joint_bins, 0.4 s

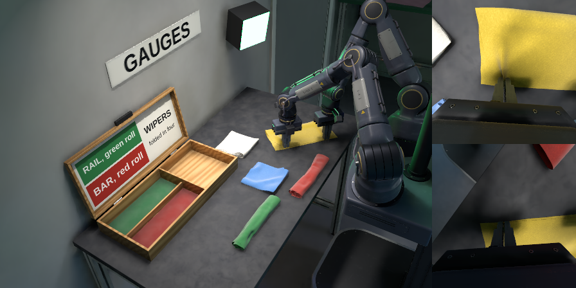R joints 2 39 11 127 -62 31 -73, 348 -153 15, 1 0 -100, 67 74 1, 2. L joints -59 76 -53 88 46 51 -45, 469 -22 15, 0 1 -100, -67 -74 0, 2. Torso joints 492. Base. Camera -94 1193 1068, 48 -63 -62, -82 -56 -7

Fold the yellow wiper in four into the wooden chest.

128 128 128 128 127 127 128 29 128 127 129 129 128 128 127 35 128 128 128 128
